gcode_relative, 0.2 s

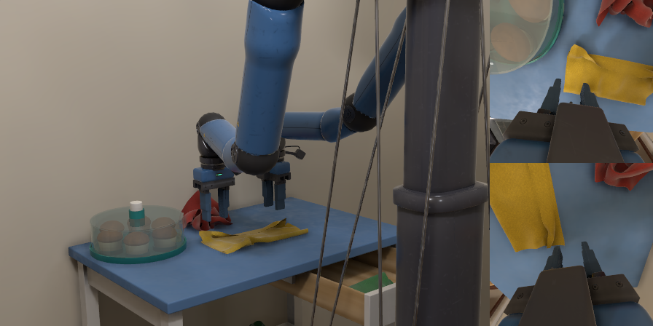R 602 -149 878, -1 -1 -100, 100 5 -1, 40. L 527 92 906, 0 0 -100, 0 -100 0, 40. Base. Camera -984 1012 1401, 81 -55 -20, -56 -83 -3

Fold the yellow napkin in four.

T1 G91 G1 X-1.9 Y0.5 Z-0.4 A0.0 B0.0 C0.0 S35.6
T2 G91 G1 X2.3 Y-0.5 Z-1.4 A0.0 B0.0 C-4.4 S55.9
